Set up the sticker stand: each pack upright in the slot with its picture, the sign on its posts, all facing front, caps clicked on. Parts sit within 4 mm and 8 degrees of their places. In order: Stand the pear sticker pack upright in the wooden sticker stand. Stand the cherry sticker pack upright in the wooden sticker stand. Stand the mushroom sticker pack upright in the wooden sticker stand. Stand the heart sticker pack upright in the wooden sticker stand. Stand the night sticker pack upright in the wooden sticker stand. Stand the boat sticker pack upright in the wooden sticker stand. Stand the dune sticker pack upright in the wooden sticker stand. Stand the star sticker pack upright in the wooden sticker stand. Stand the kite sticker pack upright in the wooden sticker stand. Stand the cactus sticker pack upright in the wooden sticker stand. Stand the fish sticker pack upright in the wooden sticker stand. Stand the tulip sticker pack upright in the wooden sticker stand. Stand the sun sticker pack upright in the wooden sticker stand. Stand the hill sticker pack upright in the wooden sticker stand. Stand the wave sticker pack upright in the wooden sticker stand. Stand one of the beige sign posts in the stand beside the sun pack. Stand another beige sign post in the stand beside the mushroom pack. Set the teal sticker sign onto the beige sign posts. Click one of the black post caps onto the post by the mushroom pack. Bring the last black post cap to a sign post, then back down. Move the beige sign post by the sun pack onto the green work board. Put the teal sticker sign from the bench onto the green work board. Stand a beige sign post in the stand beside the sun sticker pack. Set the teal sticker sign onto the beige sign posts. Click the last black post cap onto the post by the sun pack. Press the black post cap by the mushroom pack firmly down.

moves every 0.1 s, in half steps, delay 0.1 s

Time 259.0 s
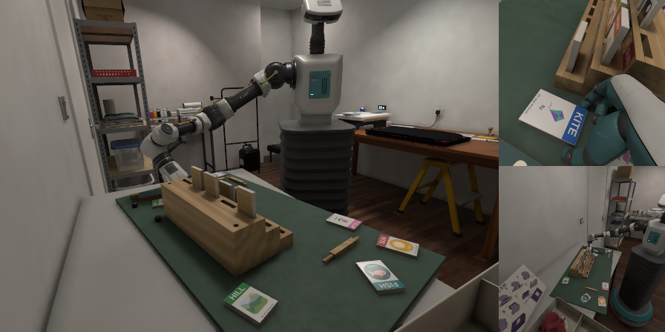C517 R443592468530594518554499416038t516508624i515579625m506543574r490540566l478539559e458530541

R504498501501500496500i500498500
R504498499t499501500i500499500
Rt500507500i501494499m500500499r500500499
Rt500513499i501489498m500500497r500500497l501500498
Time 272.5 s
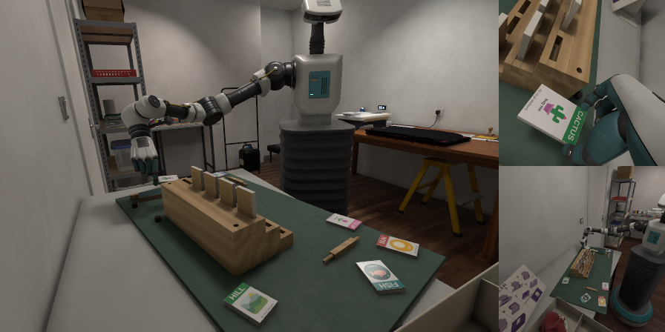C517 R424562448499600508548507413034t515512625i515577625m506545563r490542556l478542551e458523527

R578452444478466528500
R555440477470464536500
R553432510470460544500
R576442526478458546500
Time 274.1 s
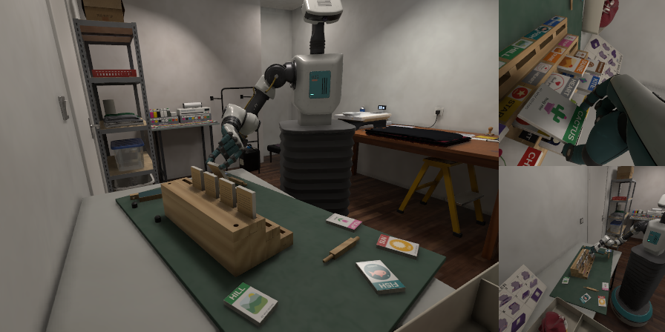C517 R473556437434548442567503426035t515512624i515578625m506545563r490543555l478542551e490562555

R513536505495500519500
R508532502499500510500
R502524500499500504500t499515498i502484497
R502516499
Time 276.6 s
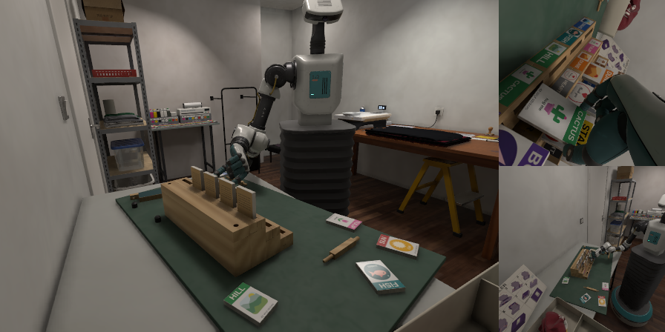C517 R475568436429540442566511426035t515512625i515577625m506545563r490543555l478542551e500567555

R502500500495502497500
R500504508489504493500
R499504512488506491500
R508502517
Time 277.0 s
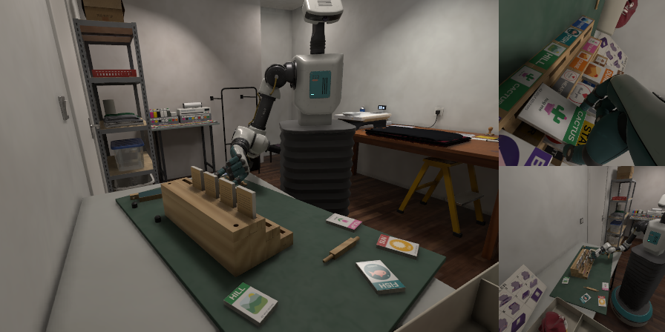C517 R474569437429540442565506424035t515511625i515577625m506545563r490543555l478542551e500567558

R520500520
R526504519
R527508517501502502500
R517514513
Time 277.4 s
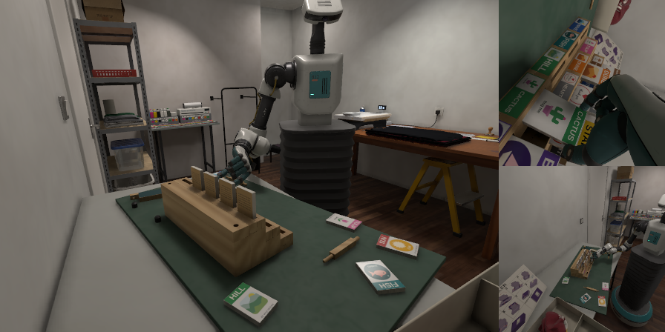C517 R477570440429540442564503423035t515511625i515577625m506545563r490543555l478542551e505568561

R513514507
R506510501
R504504501500500498500
hold
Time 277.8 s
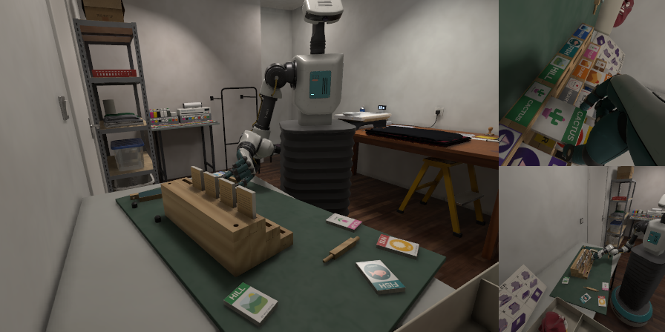C517 R479573441428540443563504423035t515511625i515577625m506545563r490543555l478542551e508569562

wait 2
Rt500508499i501492499
R502496499t501500500i500499500
R502488499t500498500i500502500
R504476501t500496500i500504500
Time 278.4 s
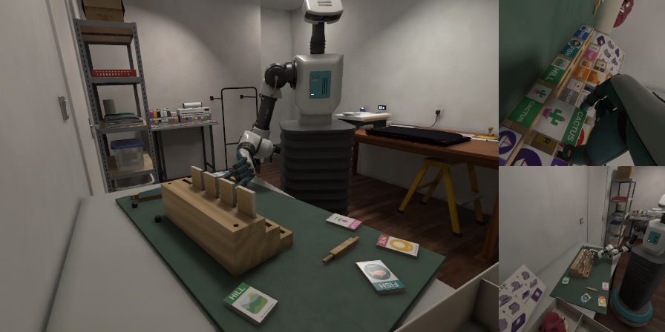C517 R479573442428540443563503423037t515510625i514578626m506545563r490543555l478542551e507569562

R505454503t499494500i500509500m500499503r500499502l500499501
R507436504t500495500m500499506r500496503l501497503
R508430502t501500500r500499505l501498505
R506436501t501502500i501501500m500500506r500499504l500499503
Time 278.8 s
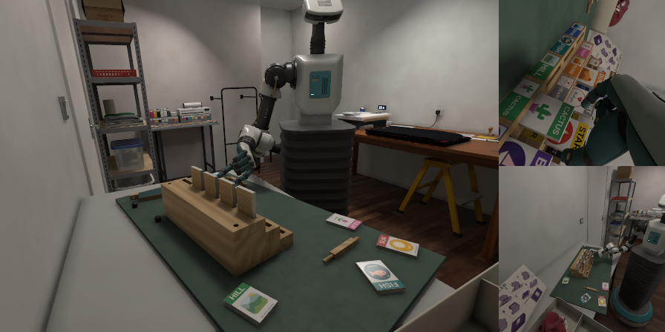C517 R480564442428540443563503423046t514505625i514587626m506544567r490541558l479540553e505568560

R504460501t500502500m500500505r500500506l500500502
Rm500499505r500499505l500500502
Rr500500504
Rl500500502
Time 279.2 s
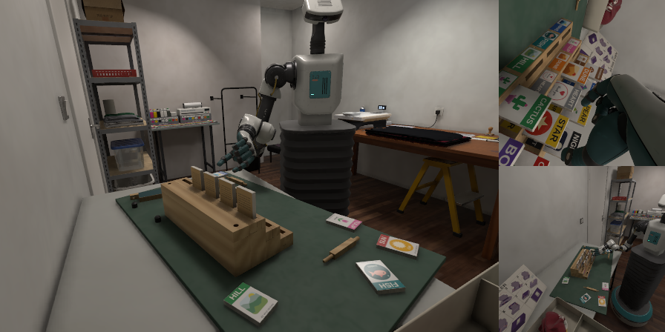C517 R480558442428540443563503423044t515507625i515587626m506543574r490540565l478539557e503568559

Rl500500502
B501502499
Rl501500502 B504507498
R504496499 B509514496
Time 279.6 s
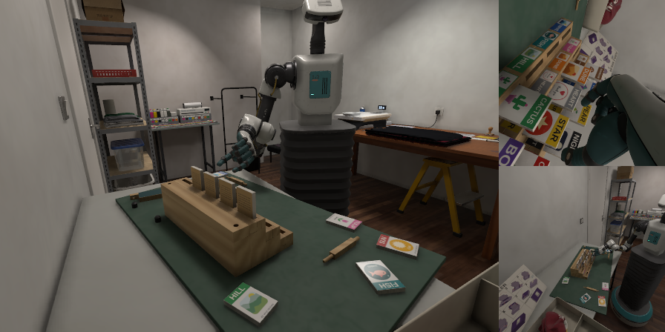C517 R480558443428540443563503423044t515507625i515587626m506543574r490541566l479539559e504568558

B514521494
B520529491
B524536489
B528542487
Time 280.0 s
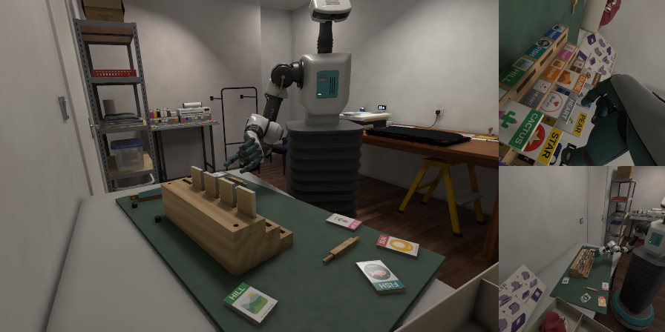C517 R489558437427540445561503421044t515507625i515587626m506543574r490541566l479539560e516568551

B532548485
B535552483
B537556482
B539559482
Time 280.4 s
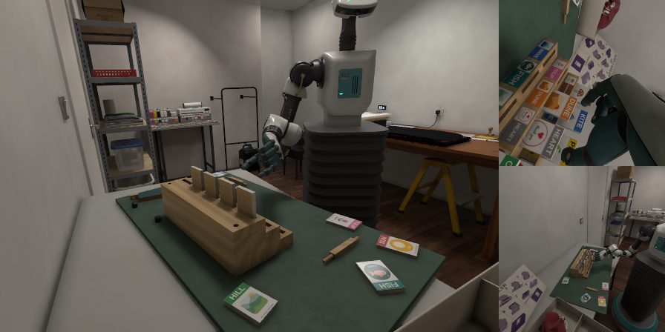C517 R503558426425540448558503418044t515507625i515587626m506543574r490541566l479539560e535568539

B541561481
B542561481
B542561481
B541560481
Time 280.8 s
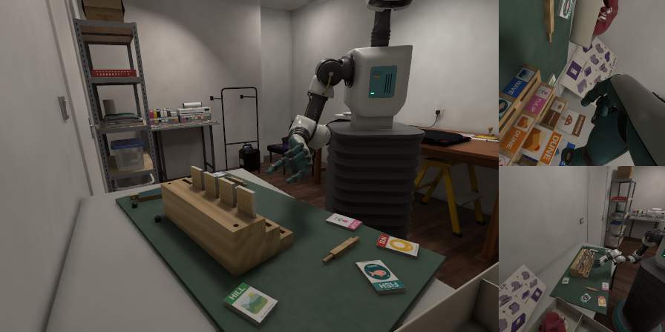C517 R521558411422540452553503415044t515507625i515587626m506543574r490541566l479539560e558568523

B540559481
B538556482
B535552484
B532548485
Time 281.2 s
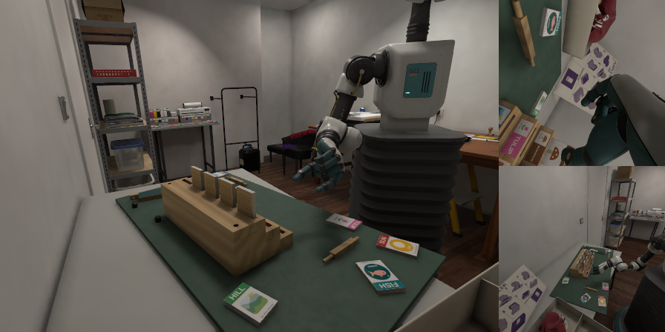C517 R537558395419540457548503412044t515507625i515587626m506543574r490541566l479539560e578568507

B528543487
B524536489
B520529491
B515522493
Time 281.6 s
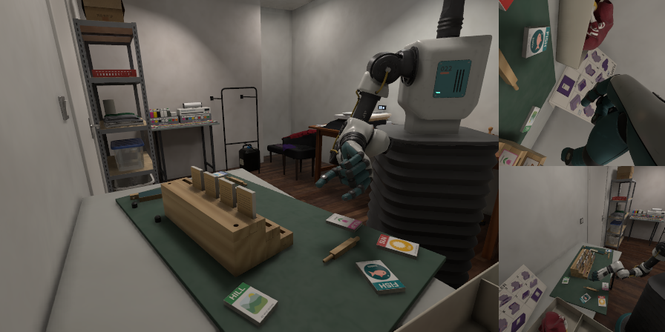C517 R546558386418540459546504411044t515507625i515587626m506543574r490541566l479539560e591568496

B510516495
B505508497
hold
hold
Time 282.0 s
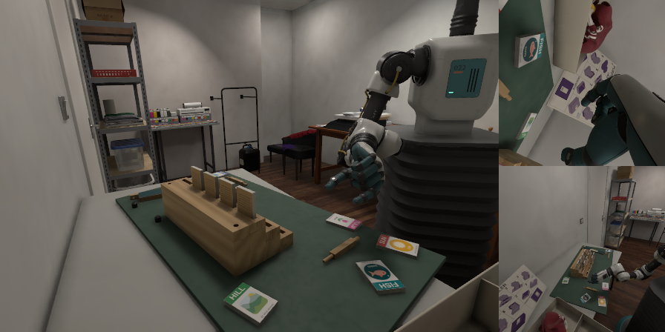C517 R548558384418540460545503411044t515507625i515587626m506543574r490541566l479539560e595568493

hold
hold
hold
hold
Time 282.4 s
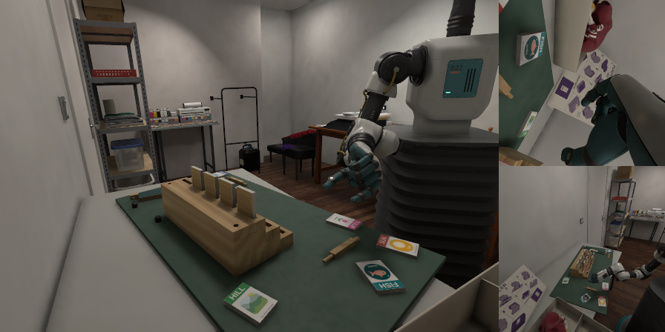C517 R547558384418540460545503411044t515507625i515587626m506543574r490541566l479539560e596568493

hold
hold
R499498496499504496500
R498500491498512491500
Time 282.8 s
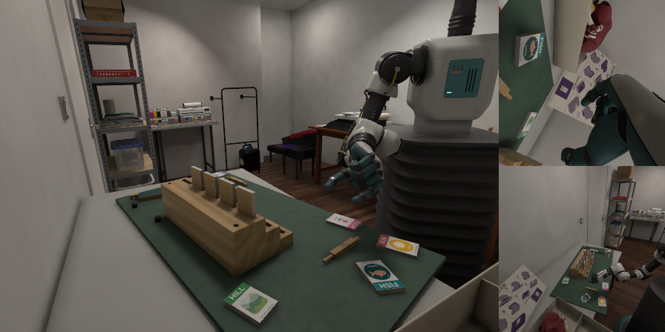C517 R547558384418541461544503410044t515507625i515587626m506543574r490541566l479539560e596568492

R498502483497522481500
R498506477493532471500
R498506468490540460500
R496510466487544453500
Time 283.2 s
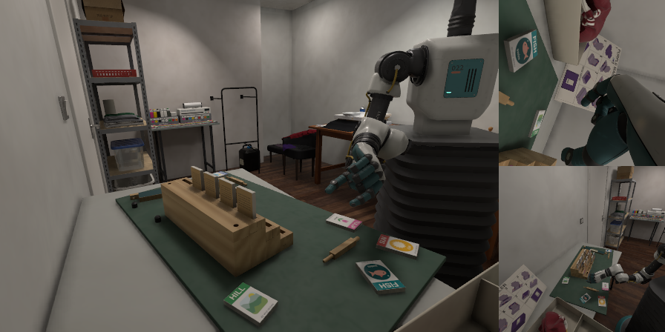C517 R547560381420554474526493404044t515507625i515587626m506543574r490541566l479539560e603570480

R492512467484548448500
R489516472482550448500
R490518475481554452500
R496520474482556456500
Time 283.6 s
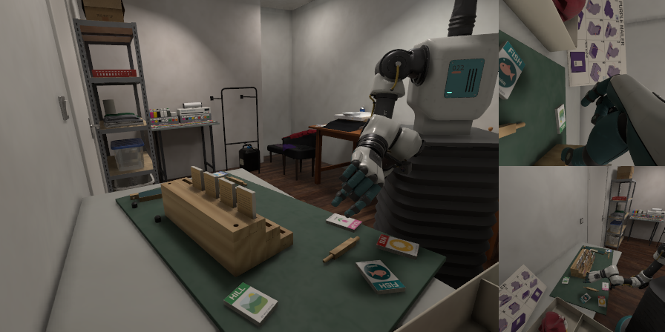C517 R545564376437577491489479403044t515507625i515587626m506543574r490541566l479539560e604569466

R510520470485560461500
R522518464489564464500
R531516458492566467500
R536516458493568471500
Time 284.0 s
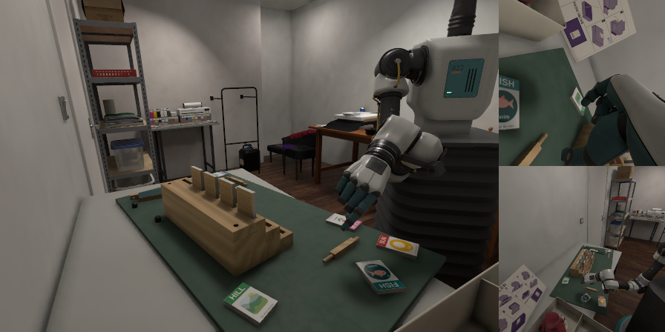C517 R549569370458591506445480419044t515507625i515587626m506543574r490541566l479539560e612565450

R531518460494568474500
R525520465494570476500
R521522468493568478500
R523524469491568479500
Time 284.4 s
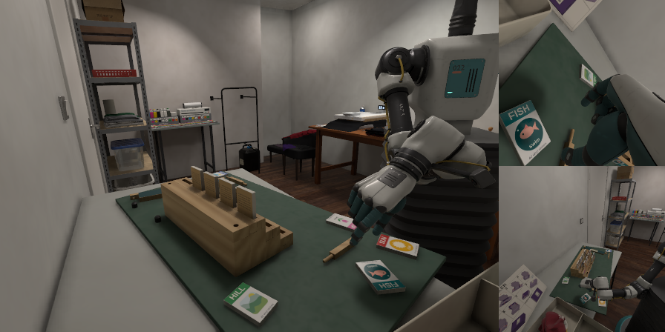C517 R554574363480596517412490453044t515507625i515587626m506543574r490541566l479539560e615557435

R523524473492560483500
R524524477493550486500
R520526485496534491500
R515526489497520495500
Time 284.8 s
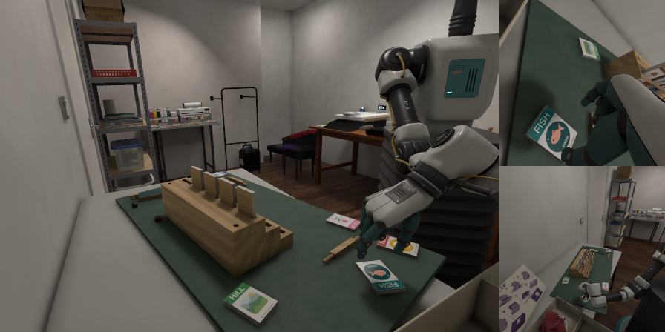C517 R559580358496598517401498487044t515507625i515587626m506543574r490541566l479539560e614551426

R509522496
R504514499
hold
R501500502500500500500
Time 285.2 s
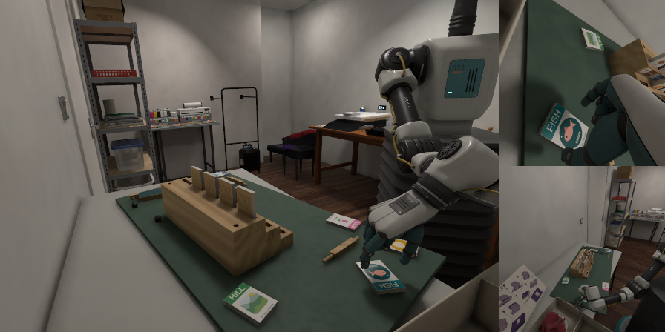C517 R560583357497598517401499489044t515507625i515587626m506543574r490541566l479539560e615550426

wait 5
R503496503
hold
hold
hold
R502504500
R502514500
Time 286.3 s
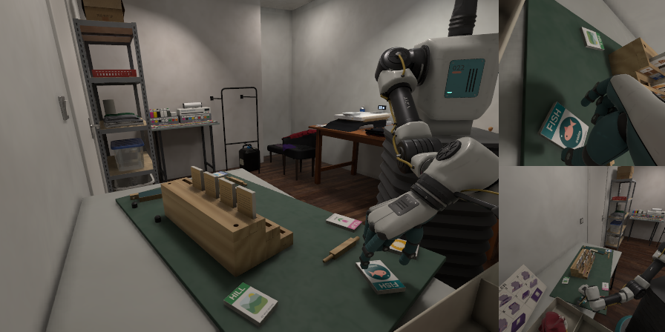C517 R560583358497598517401499489044t515507625i515587626m506543574r490541566l479539560e615550426

R501524502
R501528502
R501528502
R502522500
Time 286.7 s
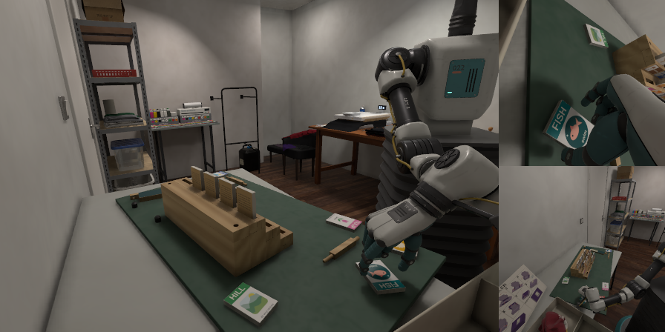C517 R560589358497598517401499489044t515507625i515587626m506543574r490541566l479539560e614551427

R501516502
R502508500
hold
hold
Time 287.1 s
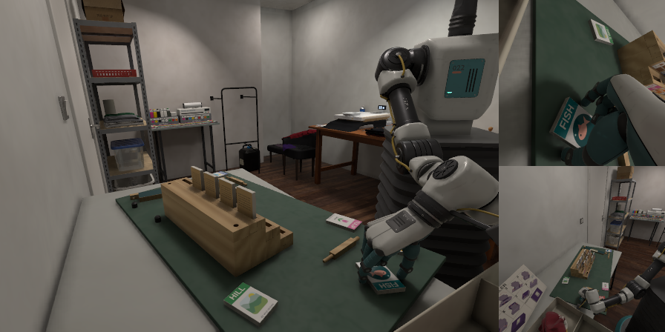C517 R560592358497598517401499489044t514507625i515587626m506543574r490541566l479539560e614551427

hold
R503498503498502500500t501510500i500489500
Rt501503500i500497500
R501498502496500501500t501509500i500493500m500500498r500500498l500500498
R501498502t502515498i501487498m500500497r500500497
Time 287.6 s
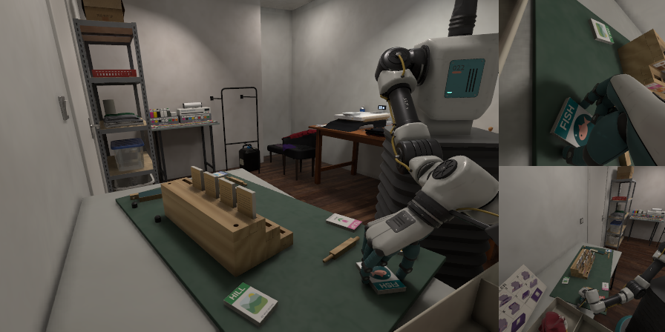C517 R560592358498599516401499490037t514510625i515581626m506543574r490541566l479539560e614552428

Rt502516498m500500497l501500497
R501498502498500501500t502517498i501487498m500500497r500500497
Rt501517498i501487498m500500497r500500497l501500497
Ri501486498m500500497
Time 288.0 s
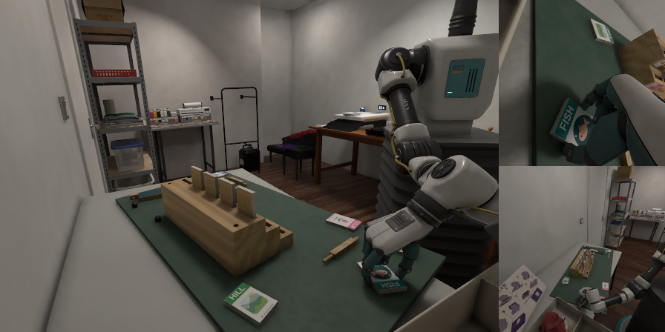C517 R560592358497599514401499489033t514513624i515578625m506543570r490540562l480539556e615552428

R500498502500500500500m500500497r500500497l500500498
Rm500500497l500500498
Rm500500497r499501497l500500498
R502494500
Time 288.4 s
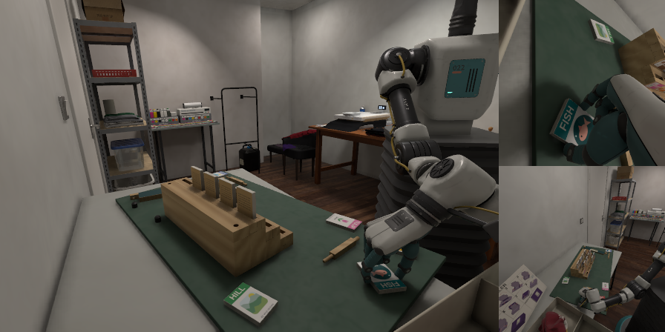C517 R560592358498599514401499489033t514513624i515577625m506543566r490540559l479539553e614552428

R502488500i501487498m500501498l500501499
R499478504498502501500
R494466509495504503500m500501498r500501499l500501499
R478458523488512507500
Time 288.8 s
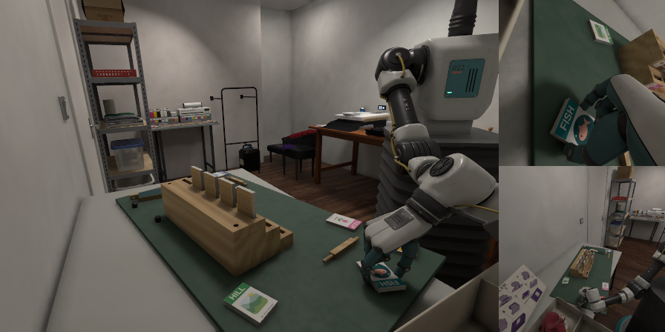C517 R559589358497599513400498491033t514513624i515578625m506544563r490541557l479540552e614553429

R461456540478520513500
R441458559468528519500r500501499l500501499
R427460576459534523500
R418464586454538525500
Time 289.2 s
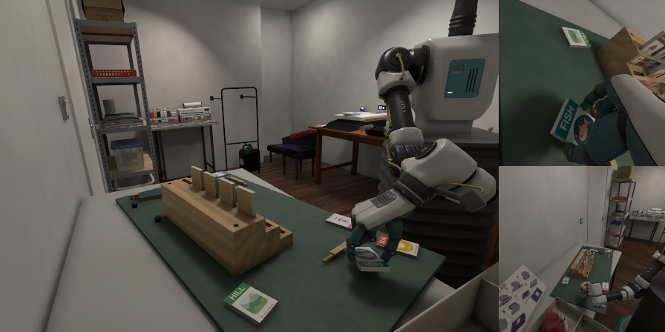C517 R548581367487599495401488509033t514513624i515578625m506545562r490542556l478541551e611559438

R417466590450538526500
R416468592449538528500
R414468592447538528500
R416470592449536528500
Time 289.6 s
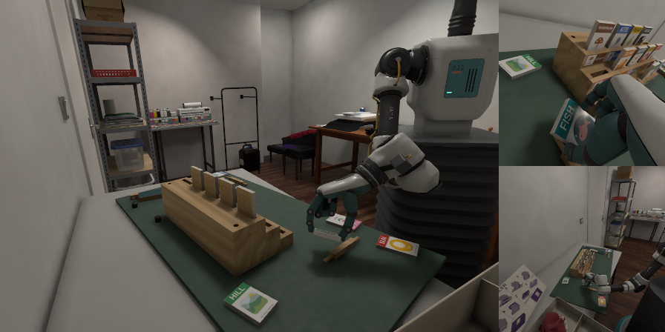C517 R533576382469591471409480535033t514513624i515578625m506545562r490542556l478542551e601566458

R420466595449536528500
R422466596449534528500
R421468591447532528500
R422478579452528525500
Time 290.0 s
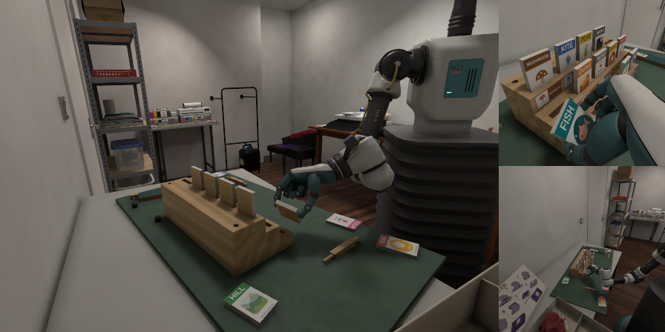C517 R516569399445569453424481562033t514513624i515578625m506545562r490542556l478542551e588566479

R427488560460522519500
R440502540472516513500
R459514524481512510500
R480518513
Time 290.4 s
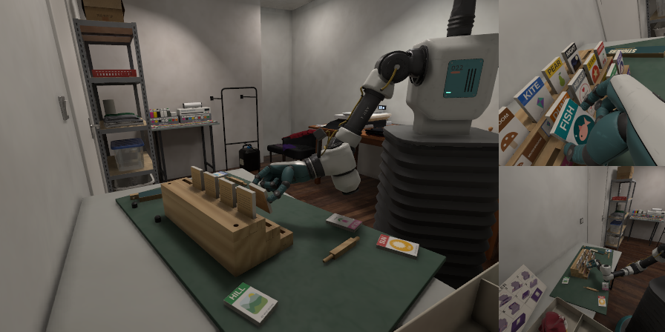C517 R500568410431548447435490575033t514513624i515578625m506545562r490542556l478542551e579561489

R494514507496502501500
R500508502
hold
R502498499
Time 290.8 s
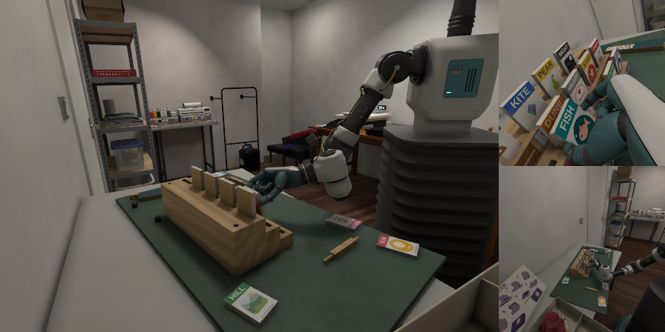C517 R499571411430547446436492576033t514513624i515578625m506545562r490542556l478542551e579561490

hold
Rt500516498i502486498
hold
hold
hold
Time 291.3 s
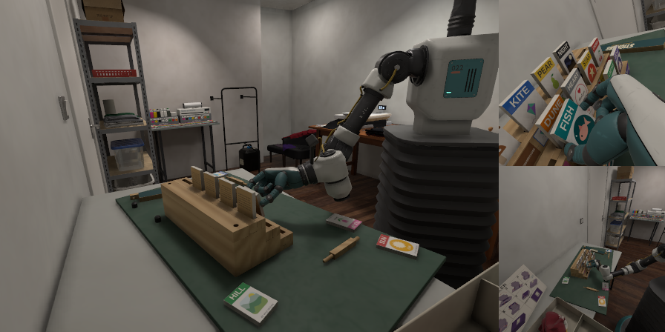C517 R499570411430547446436492576033t513513624i516578625m506545562r490542556l478542551e579561490

R502498499
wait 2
R502496499
hold
R502496499500502500500
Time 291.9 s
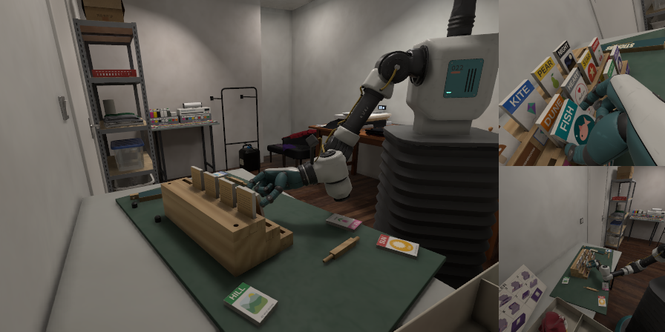C517 R499571410430547446436492576033t513513624i516578625m506545562r490542556l478542551e579561489

R502502500498504500500t503516498
R500508498498506500500
R500510498498506500500
R499506498
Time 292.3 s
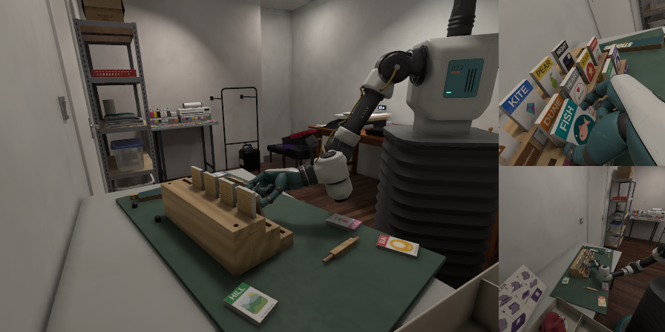C517 R499572410429547448438493578033t514513624i516578625m506545562r490542556l478542551e580562487

R497502495
R497502495
R500502494
R503502495
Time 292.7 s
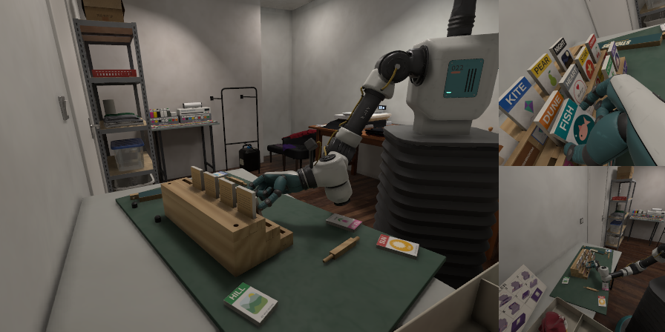C517 R498573410428547448439493579033t514513624i516578625m506545562r490542556l478542551e580562486

R503500497499500498500
R502502500495502495500
R500502506491504494500
R500504508488506491500
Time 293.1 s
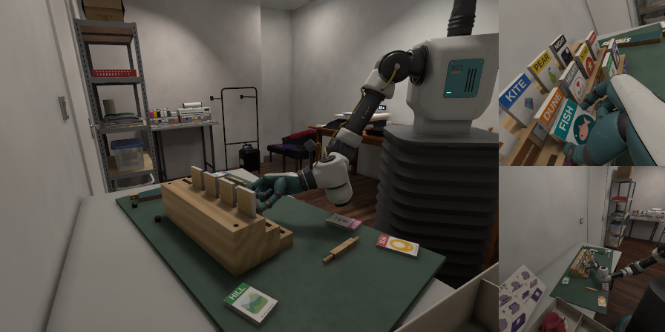C517 R499574409429547448439496579033t514513624i516578625m506545562r490542556l478542551e580562486

R507502512
R515502514495502497500
R519508515
R517512513498498500500
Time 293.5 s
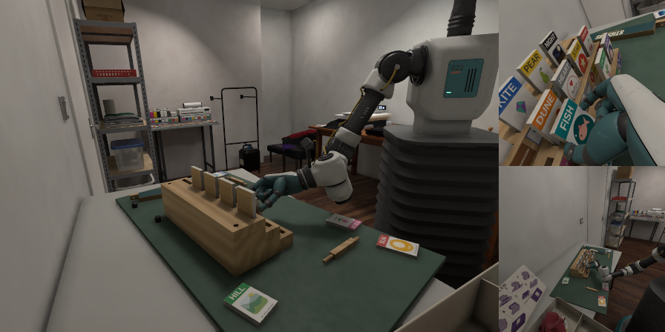C517 R500575412430547447441502581033t515513624i516578625m506545562r490542556l478542551e580562489

R512514509
R509512506
R506508501
hold
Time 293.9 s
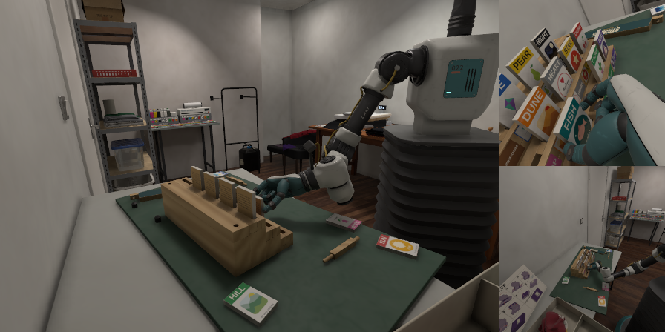C517 R502578413430547446440503580033t515513624i516578625m506545562r490542556l478542551e582562491

hold
hold
R500496500500500498500t501512499i500490499
R502496500t500504500i500497500
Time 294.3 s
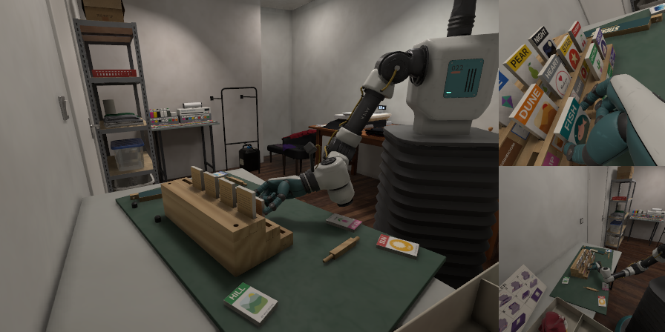C517 R502579413430547446440503580033t515513624i516578625m506545562r490542556l478542551e582563491

R507490504502500499500t500499500i500501500
R514482508t500497500i500503500
R528472513504496499500t500495500i500504500
R539466516509492498500t501494500i500507500m500499505r500500503l500499504
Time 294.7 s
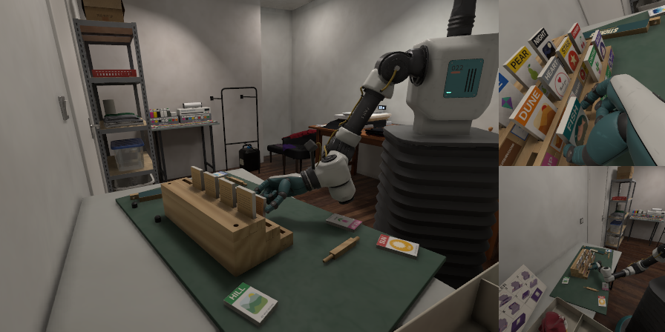C517 R504576415431549446439502580038t514510624i516582626m506545562r490542556l478542551e581562493

R551470511519482497500t501496500i500505500m500498507r500499504l500499503
R559476503528470495500t500499500m500499509r500498507l501498506
R570488491539458493500i499500500m500500506r500499504l500499503
R576494485548450492500m500501504r500500503l500500503
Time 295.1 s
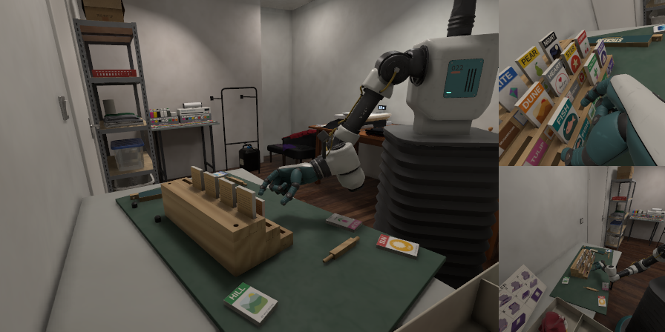C517 R515572416443560444426491567043t515507624i516586626m506543572r490541562l478539556e583562500

R577500481551444493500m500501502r500500502l500500502
R580500479553440493500r500500502
R579502481551440493500m500500501r500500502
R581502482550440492500r500500502l501500501
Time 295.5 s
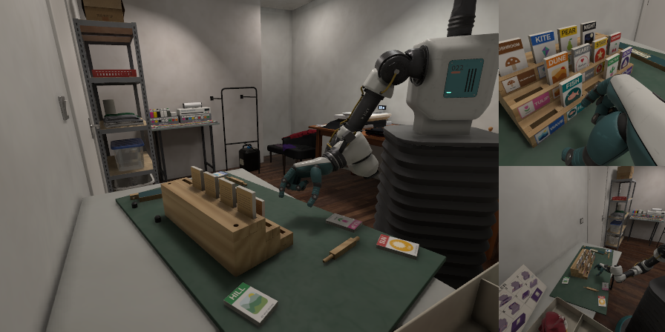C517 R531574413466581452407479529043t515507624i515586626m506544574r490541565l478539558e589563504

R579502483547438494500
R581504484547436495500r500499501
R579504483544434497500
R579504483542434496500
